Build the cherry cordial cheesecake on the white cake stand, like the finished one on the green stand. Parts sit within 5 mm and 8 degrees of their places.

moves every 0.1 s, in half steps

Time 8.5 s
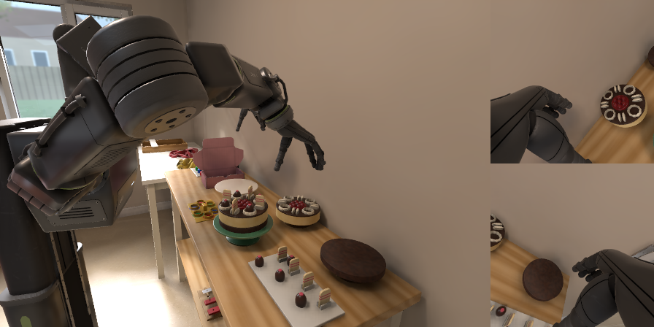C515 R530539391500600500598500521081t513490603i518589604m503590605r489590602l476588586e474494317 L504528480500600500402500479081t513510603i518411604m503410605r489410602l476412586e416492514

R498498499 L498498499
R498494499 L498494499
R498482499e502484501 L497482498e503482500
R497464498e502466501 L497464498e503464500
R497446498e502450501 L497446498e503448500
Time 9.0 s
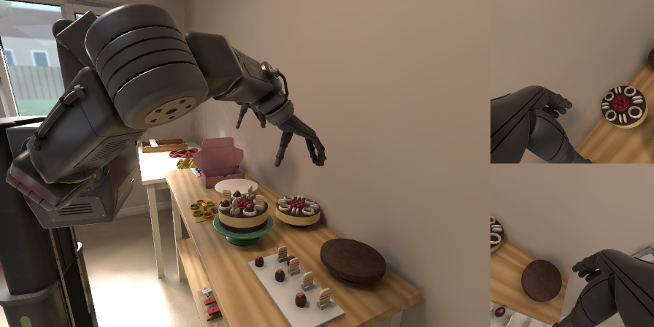C515 R530536391500600500598500521081t513490603i518589604m503590605r489590602l476588586e474492317 L504526480500600500402500479081t513510603i518411604m503410605r489410602l476412586e416489514

R496434499e500444503 L496434499e502442497
R497436500e500444503 L497436500e502444497
R498442499e500446503 L498442499e504446498
R498444499e502448501 L498444499e504448498
R498450499e502450501 L498450499e503450500
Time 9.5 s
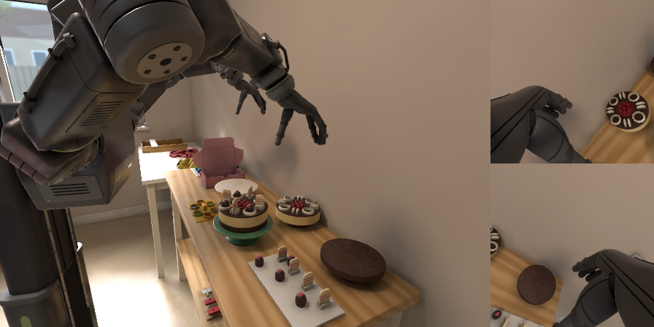C515 R530522391500600500598500521081t513490603i518589604m503590605r489590602l476588586e474480317 L504512480500600500402500479081t513510603i518411604m503410605r489410602l476412586e416477514

R498462499e504454501 L498460499e503454502
Le503470502
hold
hold
hold
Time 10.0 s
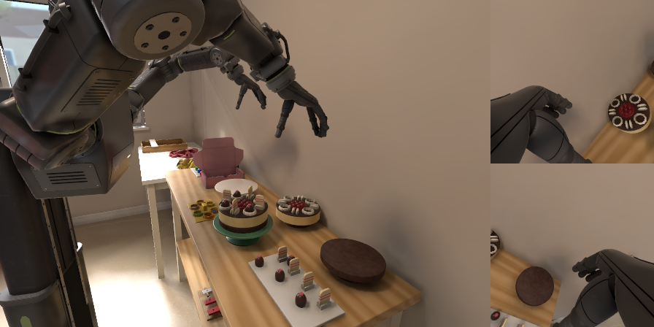C515 R530519391500600500598500521081t513490603i518589604m503590605r489590602l476588586e475474317 L504508480500600500402500479081t513510603i518411604m503410605r489410602l476412586e416471514

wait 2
Lt501500500i500499500
Lt515489502i502492496m500495499r500499500
Lt538466498i506479488m500482496r498491497l498498499
Lt546440482i509473481m501471489r496482492l493493495
Lt529433470i508476480m501467480r493475484l489488489
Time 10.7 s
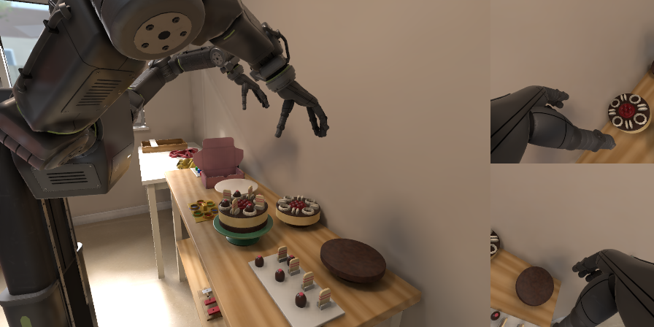C515 R530519391500600500598500521081t513490603i518589604m503590605r489590602l476588586e475474317 L504508480500600500402500479074t551479601i523393594m503392601r487400599l474410584e416471514

Lt508451474m501478483r493476480l486487486
Lt497474484m501489489
Lt496489493i501496495m501496495r498493492l493495493
Lt497494497l497498496
Rt501500500i500501500
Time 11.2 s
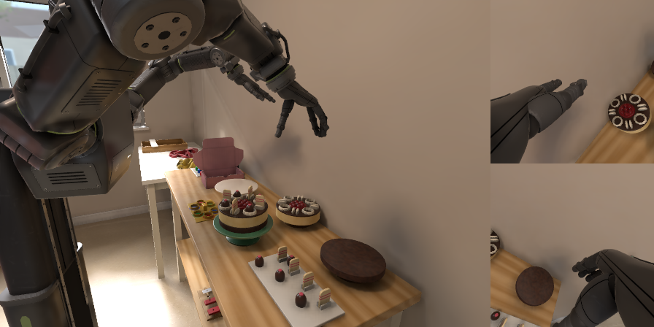C515 R530519391500600500598500521081t513490603i518589604m503590605r489590602l476588586e475474317 L504508480500600500402500479042t559428573i528378579m505369583r481376578l459397571e416471514

Rt515510502i502508496m500505499r500501500
Rt538534498i505517491m500516496r498509497l498502499
Rt546561482i509527481m501528489r496519491l493507495
Rt529568470i509525479m501532482r493527483l489512489
Rt508549474m501523483r493523482l486513486
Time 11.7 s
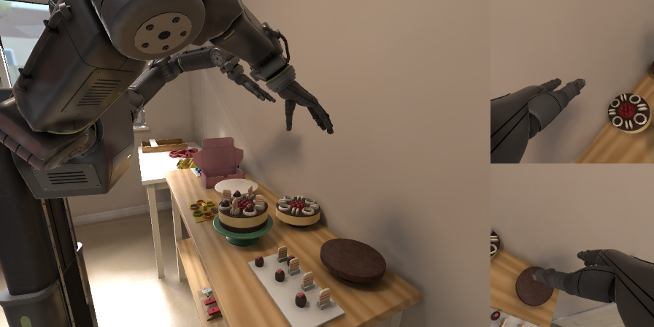C515 R530519391500600500598500521058t563546590i526613590m504619595r485610593l470594581e475474317 L504508480500600500402500479041t558426573i528377579m505368582r481376578l459398571e416471514

Rt496526485r496514486
R497498498t497511492i501506493m501506494l493505493
Rt497506497l497502496
L497500498500498500500
L496504499497494500500
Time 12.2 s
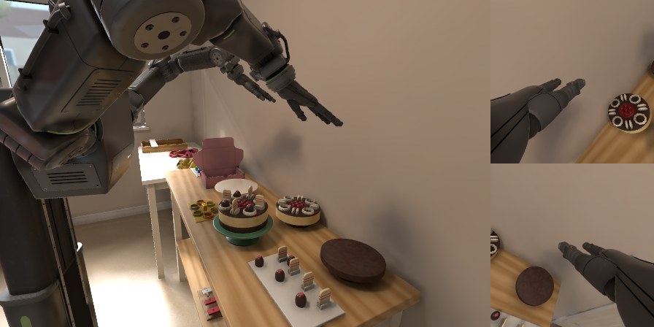C515 R530519391500600500598500521042t559573573i529622580m505632582r481624579l459603571e474474317 L504508480500600500402500479041t558426573i528377579m505368582r481376578l459398571e416471514

Rr500500499 L496508502495488504500
L495514504490478507500
L497520505486470510500
L495524507482464512500
L495526507482462512500
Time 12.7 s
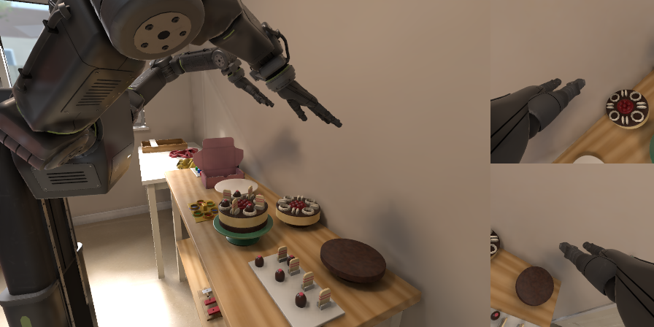C515 R530519391500600500598500521041t558574573i529622579m505632582r481622582l459602571e474474317 L503512481495600491407492463041t558426573i528377579m505368582r481376578l459397571e417471514

L495528507481462513500
L493528507481460513500e512500494
L493528507481460513500e512500494
L493528507482460512500e511500495
L494528508482460512500
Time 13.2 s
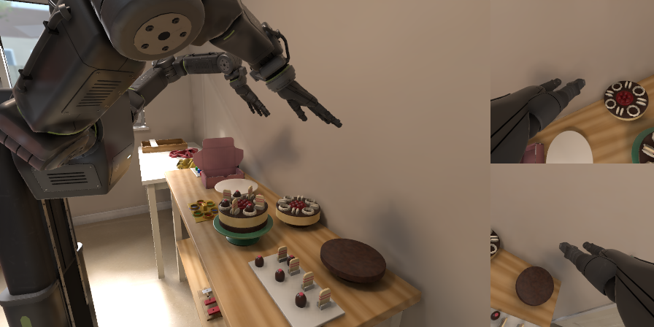C515 R530519391500600500598500521041t558574573i529622579m505632582r481622582l459602571e474474317 L502518482491596475423477440041t558426573i528377579m505368582r481376578l459397570e419472513

L494528508482460512500
L493528507481462513500
L493528507481460513500
L493528507479460512500
L493530507482460512500
